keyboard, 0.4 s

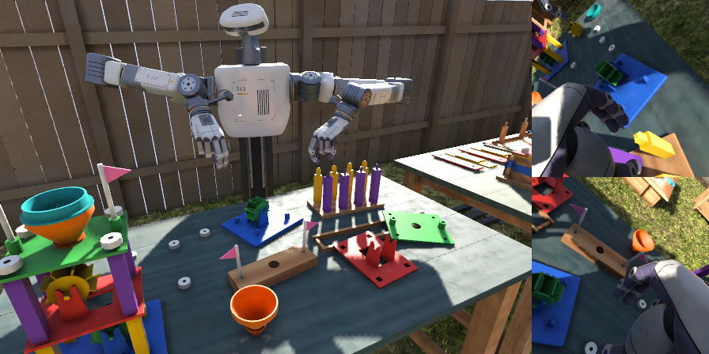R -153 303 830, 1 100 -1, 46 -1 -89, 52, tips 15 13 124, 24 80 125, 6 80 125, -10 40 65, -22 40 58. L 180 351 963, 0 100 0, 92 0 40, 41, tips 15 -19 124, 24 -75 125, 6 -75 125, -10 -41 66, -21 -39 60. Base. Camera 529, -1 40 92, 100 4 0

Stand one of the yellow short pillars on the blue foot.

R> a91 r52 s1 e13 ring 0 0 1 little 0 -1 2 L> a2 f7 w2 e1 z3 thumb 0 1 0
